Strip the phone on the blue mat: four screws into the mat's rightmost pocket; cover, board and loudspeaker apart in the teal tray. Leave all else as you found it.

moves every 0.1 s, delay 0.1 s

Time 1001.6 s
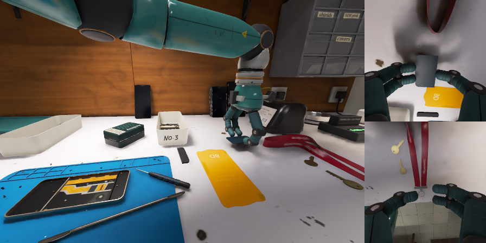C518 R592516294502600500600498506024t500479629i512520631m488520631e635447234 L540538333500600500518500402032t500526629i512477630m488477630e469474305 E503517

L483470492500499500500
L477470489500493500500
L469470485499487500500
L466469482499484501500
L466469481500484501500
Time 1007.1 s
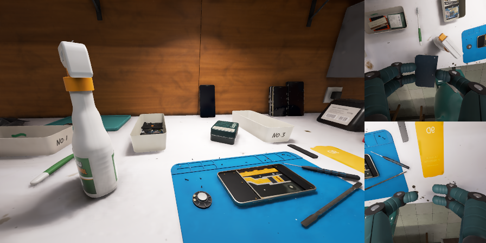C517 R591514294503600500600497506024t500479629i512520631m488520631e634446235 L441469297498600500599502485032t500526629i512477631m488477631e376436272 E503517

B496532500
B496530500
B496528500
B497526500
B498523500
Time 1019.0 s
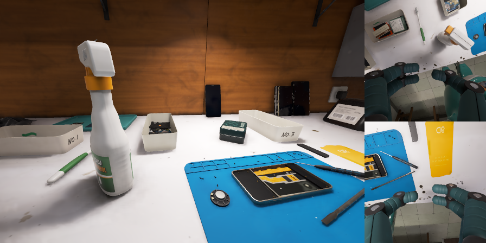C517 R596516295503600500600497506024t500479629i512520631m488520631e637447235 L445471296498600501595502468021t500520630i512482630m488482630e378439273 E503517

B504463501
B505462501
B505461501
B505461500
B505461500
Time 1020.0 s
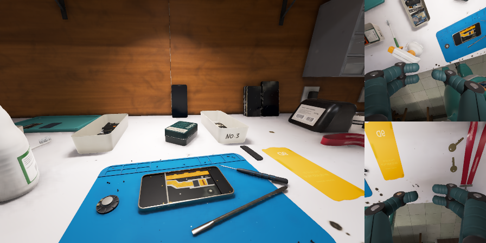C517 R597517298502600500600498506024t500479629i512520631m488520631e638449239 L447472299498600501595503469021t500520630i512482630m488482630e380441276 E503517

B504465500
B504467501
B504468500
B504470500
B503472500
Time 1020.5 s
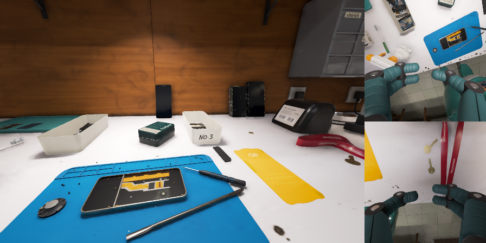C518 R595516294503600500600498507024t500479629i512520631m488520631e637447235 L445471294498600501595503469021t500520630i512482630m488482630e378439270 E503517

B503475501
B503477501
B502480500
B502483500
B502486500
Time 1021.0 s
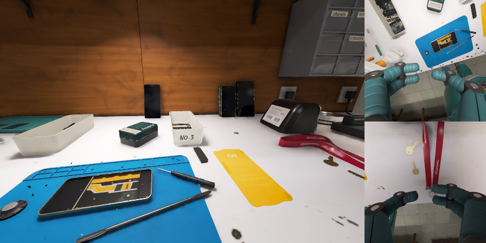C517 R595520293502600500600498504024t500479629i512520631m488520631e636451233 L445475297497600501594503467021t500520630i512482630m488482630e378443274 E503517

B501489500
B501492500
B501495500
hold
hold
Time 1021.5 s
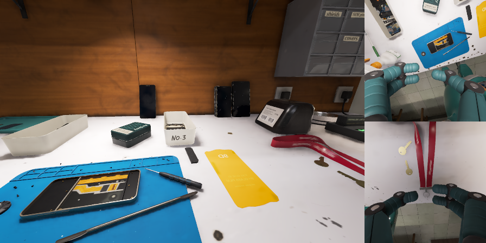C517 R595513295502600500600498507024t500479629i512520631m488520631e638444235 L444468295497600501595503469021t500520630i512482630m488482630e379436271 E503517

hold
hold
hold
L517511505500496500500
L534522510500492500500
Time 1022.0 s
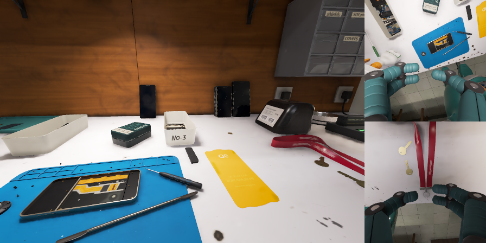C517 R594513295503600500600497507024t500479629i512520631m488520631e638444235 L445468295498600501595502470021t500520630i512482630m488482630e379436271 E503517

L541526512500491500500
L541525512500491500500
L540525511500491500500e532504531
L540526511500491500500e532504528
L540526511501491499500
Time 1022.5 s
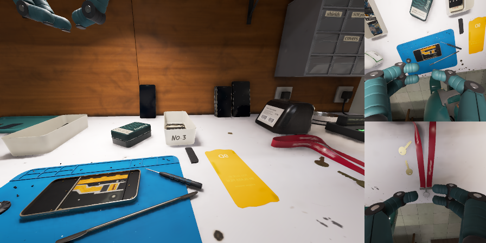C517 R594513295503600500600497507024t500479629i512520631m488520631e638444235 L467482301497600500599503486021t500520630i512482630m488482630e394439289 E503517

L539526512501491499500
L534529514500491499500
L529533516500492499500
L527534517501493499500
L527534517501493499500
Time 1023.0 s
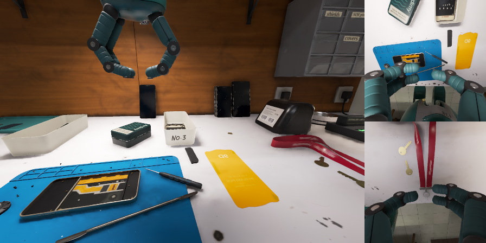C517 R594513295503600500600497507024t500479629i512520631m488520631e638444235 L486498309498600499600502503021t500520630i512482630m488482630e411445301 E503517

L527534517501492499500
L526534518501492499500
L526534518501493499500e526517509
L526533516500494499500e524515507
L520527511500496499500
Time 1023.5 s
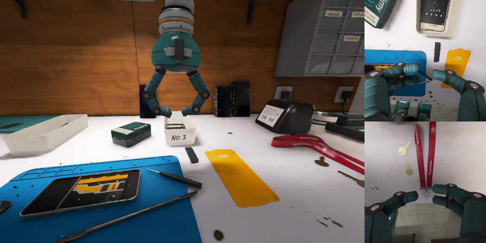C517 R594513295503600500600497507024t500479629i512520631m488520631e638444235 L500517318499600499599501516021t500520630i512482630m488482630e425455308 E503517

L513520507
L510518504
L508516504501500500500
L505510502
hold
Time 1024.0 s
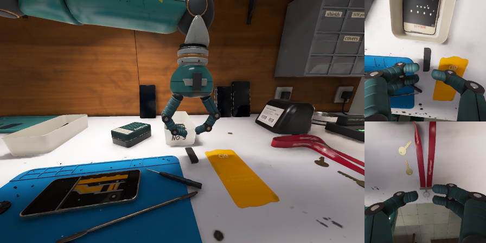C517 R595513295503600500600497507024t500479629i512520631m488520631e638444235 L507527321499600499598501519021t500520630i512482630m488482630e433462310 E503517

hold
hold
L502514501500499501500
L504527501
L503528500500499501500
L501520500
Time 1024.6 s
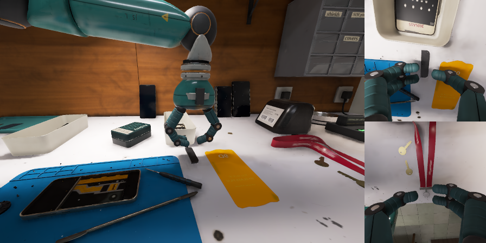C517 R595513295503600500600497507024t500479629i512520631m488520631e638444235 L508535322498600499598502520021t500520630i512482630m488482630e435465310 E503517

L500511500
hold
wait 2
L500501500
L500503500
L500504500
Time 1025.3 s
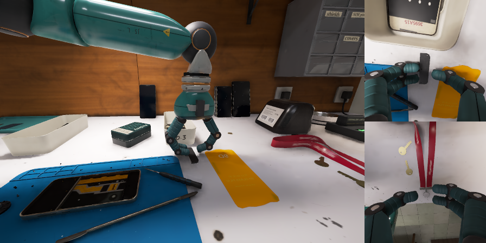C517 R594513295503600500600498507024t500479629i512520631m488520631e638444235 L508539322498600500598502520021t500520630i512482630m488482630e436469310 E503517

L500504500
L500504500
L500504500
L500504500
L500500500
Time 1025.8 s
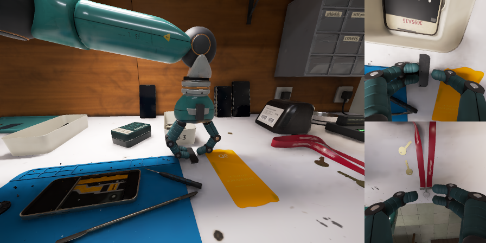C517 R594513295503600500600497507024t500479629i512520631m488520631e638444235 L509541322498600500598502520020t500519629i512482630m488482630e436470310 E503517

hold
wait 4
Lt500497500i500502500m500502500
L499500500t500495500i500505500m500505500
hold
Lt500496500i500505500m500505500
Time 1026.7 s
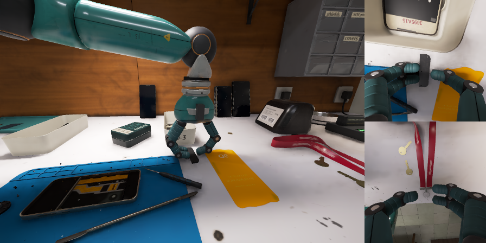C517 R594513295502600500600498507024t500479629i512520631m488520631e638444235 L508541322498600500598502520016t500517629i512484630m488484630e436470310 E503517

Lt500501500i500501500m500499500
L500501500t500499498i500501499m500501499
hold
Lt500498498i500502499m500502499
Lt500498500
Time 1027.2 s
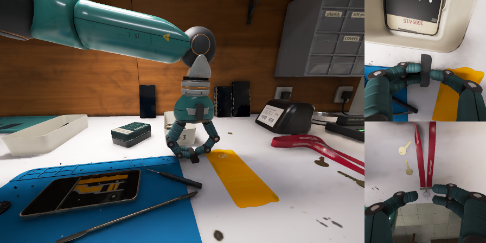C517 R594513295503600500600498507024t500479629i512520631m488520631e638444235 L508541322498600500598502520013t500516629i512486630m488486630e436470310 E503517

L500501500m500502500
hold
L500502500t500498499
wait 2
L500498500
L500494500
L500488500
L500486500
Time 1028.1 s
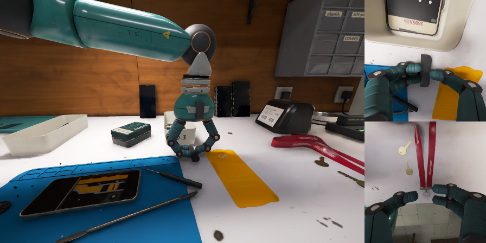C517 R594513295502600500600498507024t500479629i512520631m488520631e638444235 L508539322498600500598502520013t500516629i512486630m488486630e436469310 E503517

L500490500
hold
hold
hold
L496489498
L492477496
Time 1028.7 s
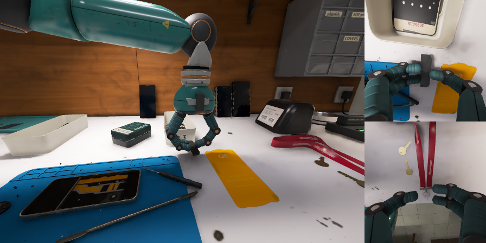C517 R594513295503600500600498507024t500479629i512520631m488520631e638444235 L508536322498600500598502520013t500516629i512486630m488486631e436467310 E503517

L490471496
L488471495
L482468490500502500500
L476463485500505500500
L473461483499506500500
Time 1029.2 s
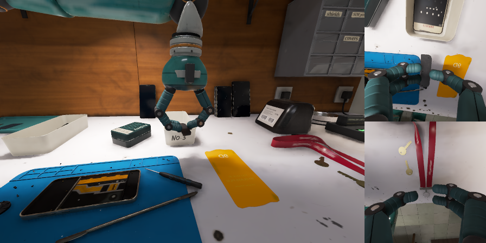C517 R595513295502600500600498507024t500479629i512520631m488520631e638444235 L502521319498600500598502519013t500516629i512486630m488486631e428459309 E503517

L473461483499506500500
L473462482499506501500
Re500500500 L473461482499506501500e474476486
L473461482499506500500
L472462483499505500500
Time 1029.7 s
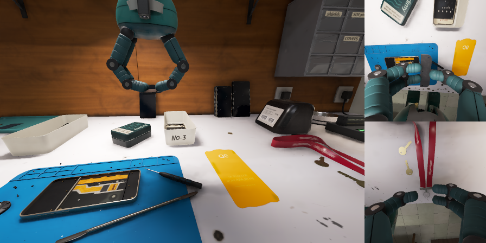C517 R595513295502600500600498507024t500479629i512520631m488520631e638444235 L487500309498600501600502508013t500516629i512486630m488486631e413447302 E503517

L467467486499505501500
L463472488499506501500
L461474488499506500500
L461475489500505500500
L461475489500505500500
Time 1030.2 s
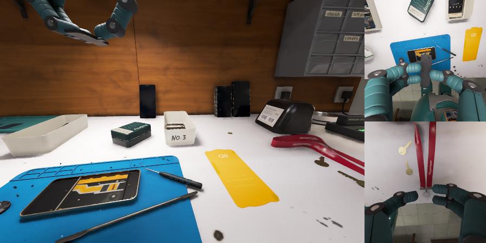C517 R594513295502600500600498507024t500479629i512520631m488520631e638444235 L468483302498600500600502497013t500516629i512486630m488486631e396439291 E503517

L461474489499506501500e471491468
L461474489499506501500i500502500m500503499
L464476490500505500500
L477486494500503500500
L492495498
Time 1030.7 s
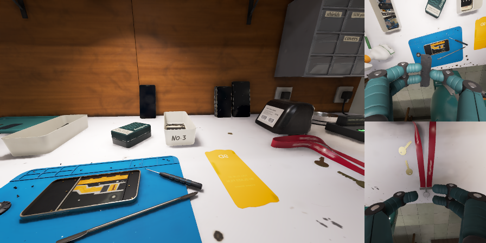C517 R594513295502600500600498507024t500479629i512520631m488520631e638444235 L447469296499600501599502487013t500516629i512486631m488486631e381436273 E503517

hold
hold
hold
hold
hold
B500503500
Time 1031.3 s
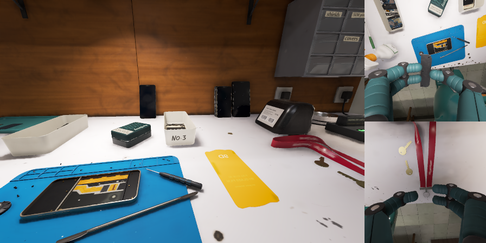C517 R594513295503600500600497507024t500479629i512520631m488520631e638444235 L445468295498600501599502486013t500516629i512486631m488486631e380436272 E503517

B499506500
B499510500
B498513500
B498515500
B498518500
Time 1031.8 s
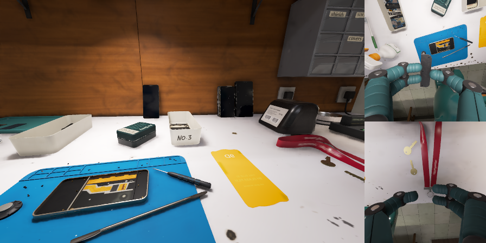C517 R593520293502600500600498505024t500479629i512520631m488520631e636451233 L444475297498600501599502484013t500516629i512486631m488486631e379443275 E503517

B498521500
B497524500
B497526500
B497528499
B496531499
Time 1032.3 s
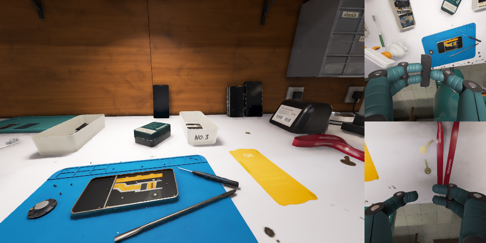C517 R592516295502600500600498506024t500479629i512520631m488520631e636448236 L443471296498600501599502486013t500516629i512486631m488486631e379439273 E503517

B496533500
B496534500
B496535500
B496537500
B495538500
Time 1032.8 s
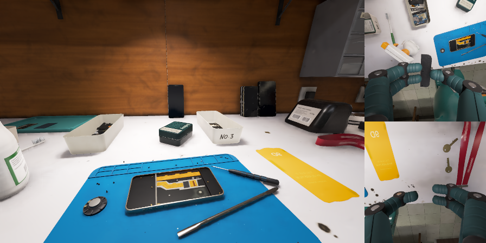C517 R589517290502600500600498506024t500479629i512520631m488520631e634448231 L440472291498600501599502486013t500516629i512486631m488486631e376440268 E503517

B495539500
B495539500
B496539499
B496539499
B495539500
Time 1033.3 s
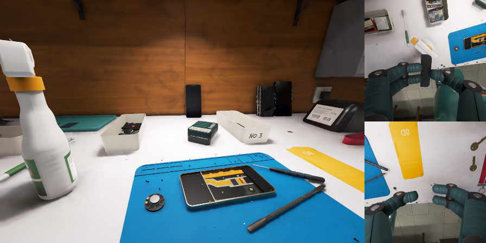C517 R586517295503600500600498506024t500479629i512520631m488520631e631448236 L437472296498600501599502486013t500516629i512486631m488486631e373440273 E503517

B495539500
L500500499 B495538500
B496537500
B496535500
B496534499
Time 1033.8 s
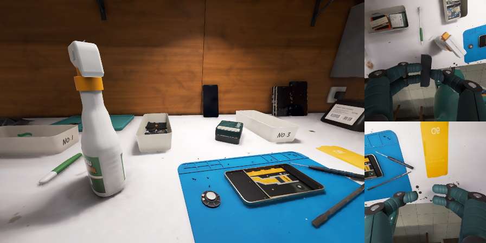C517 R592513295503600500600497506024t500479629i512520631m488520631e637444235 L443468296498600501599502486013t500516629i512486631m488486631e379436273 E503517

B496532499
B496530500
B497528500
B497526500
B497523500
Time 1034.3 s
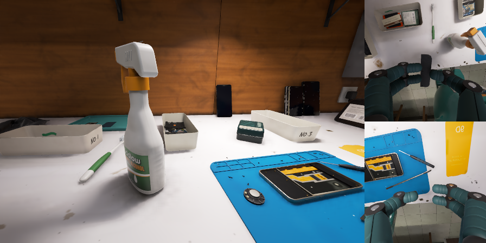C518 R593517298503600500600497507024t500479629i512520631m488520631e637448239 L443472298498600501599502486013t500516629i512486631m488486631e380440275 E503517

B498520500
B498517500
B498515500
B499512500
B499509500
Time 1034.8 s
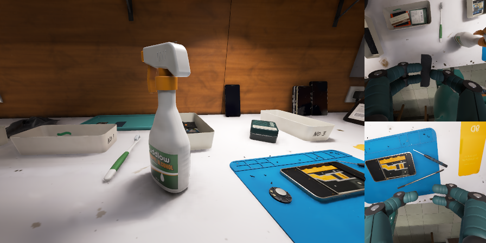C517 R595514295503600500600497506024t500479629i512520631m488520631e639446235 L446469297498600501599502485013t500516629i512486631m488486631e381438274 E503517

B499505500
hold
hold
hold
hold
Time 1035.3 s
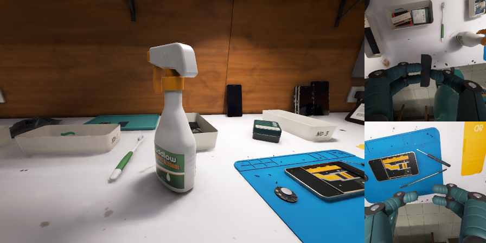C518 R593517294502600500600498506024t500479629i512520631m488520631e636449235 L444472296498600501599502485013t500516629i512486631m488486631e378440273 E503517

hold
hold
hold
L494514515500495500500
L488529530500491500500
L485536537500489500500
